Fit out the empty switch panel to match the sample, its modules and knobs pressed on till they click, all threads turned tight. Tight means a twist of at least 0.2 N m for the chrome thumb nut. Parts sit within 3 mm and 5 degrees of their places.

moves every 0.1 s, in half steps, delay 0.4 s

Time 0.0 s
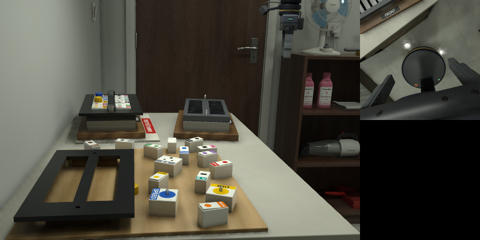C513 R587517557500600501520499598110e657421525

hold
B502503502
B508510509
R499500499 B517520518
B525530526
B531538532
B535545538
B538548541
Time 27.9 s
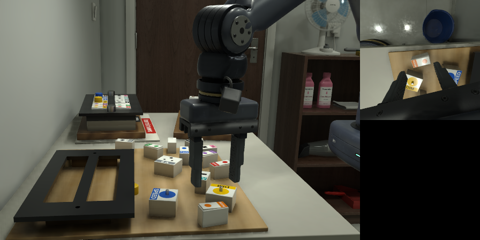C513 R514557386499600500406499467056e572452428

R501524501
R503512503
hold
R501498501
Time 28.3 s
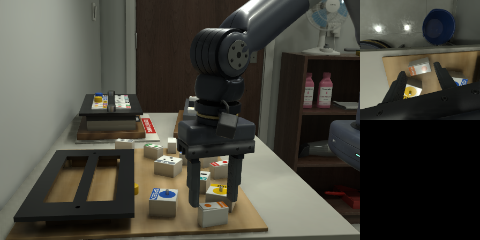C513 R513566386500600500406500467056e570456425

hold
R501498501500502500478
hold
hold
hold
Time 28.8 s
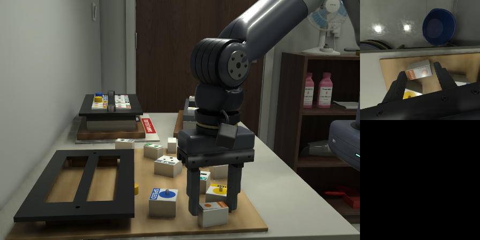C513 R513569386499600500406499467056e569458425

R501494501
R501472501
R501444504
R501414507
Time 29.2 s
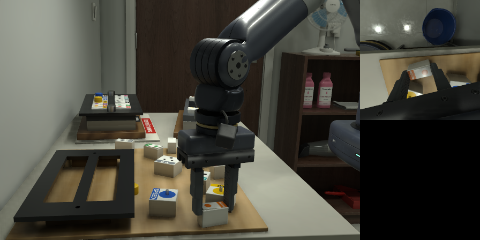C513 R513569386500600500405500468044e569458425

R501394516
R502400542500502500500
R502420576500506500500
R502450605500508497500
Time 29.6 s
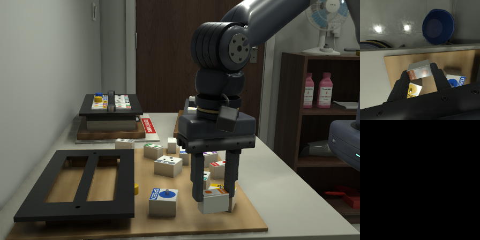C513 R513561386499600500405499468044e570455426

R501480619500508497500
R501498624500510500500
R503500626501510501500
R503500626501510501500
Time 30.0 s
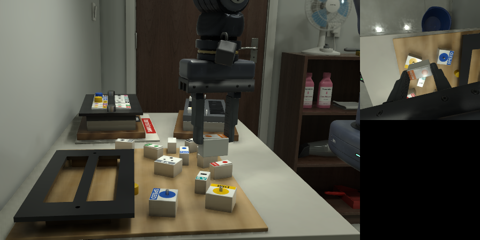C513 R513541398499600500405499470044e577443435

R501502624500510500500
R501502622501510499500
R501500624503510500500
R503500623501510501500
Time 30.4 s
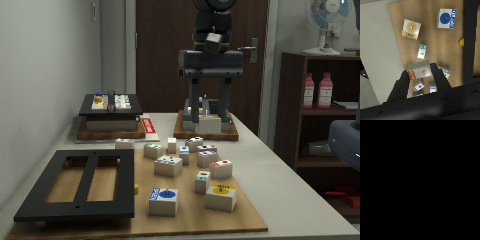C513 R513540421500600499403500476044e580436448

R501500622500510500500
R500500623500508500500
R500500623501508501500
R503500623503510500500
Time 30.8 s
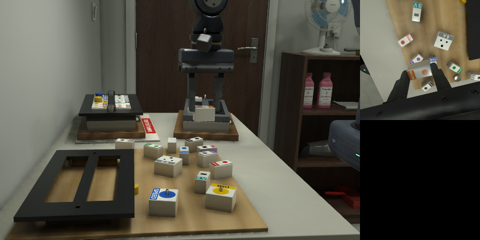C513 R513541451500600500401500485044e582433460

R501500622501510499500
R501502622500510500500
R500502623501510501500
R500500623501510501500
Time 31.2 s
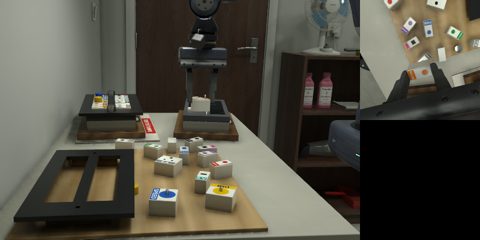C513 R513541478499600499400499491044e582432471

R501500622500508500500
R501506619501508499500
R500514606503508500500
R501528566501506501500
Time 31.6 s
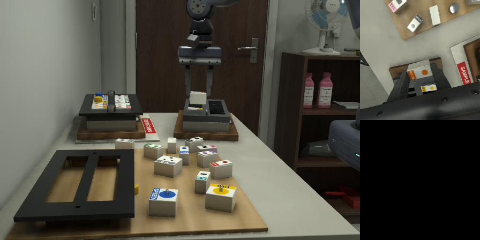C513 R513542505500600500400500499044e580435482

R501538530
R500526508
R501508501
hold
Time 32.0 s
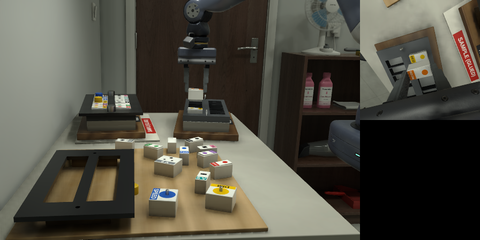C513 R513543527500600500400500504044e577440494

hold
hold
hold
R501498496
hold
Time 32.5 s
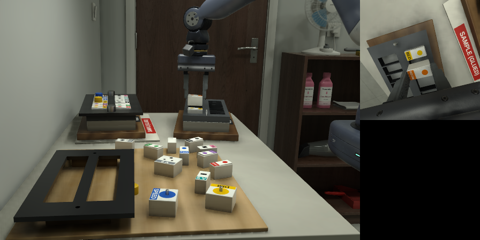C513 R513549531500600500400500506044e575443497

hold
R501500499
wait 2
R503508500
R504516499
R503520500
R500520500
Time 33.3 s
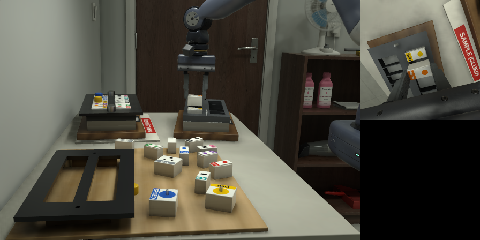C513 R513549531500600500400500506044e575442497

R500524500
R501526499
R501534499
R500532500
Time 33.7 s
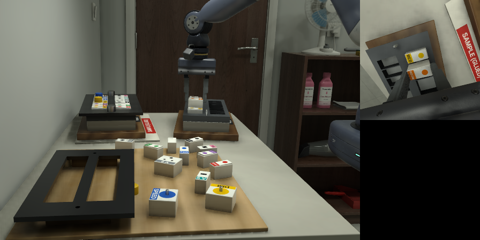C513 R513552531500600500400500506044e574444497

R500534500
R500538500
R501532501
R501530501
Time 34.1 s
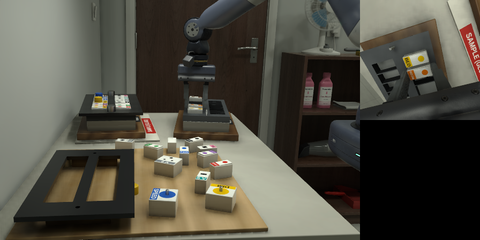C513 R513556531500600500400500506044e572446498

R501514501
R500496500
R500494500
R500492500
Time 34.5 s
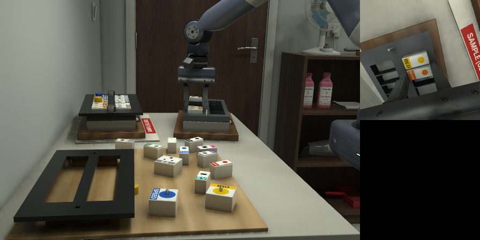C513 R513558531499600500400499506044e571446499

hold
hold
R501492501500500500512
hold
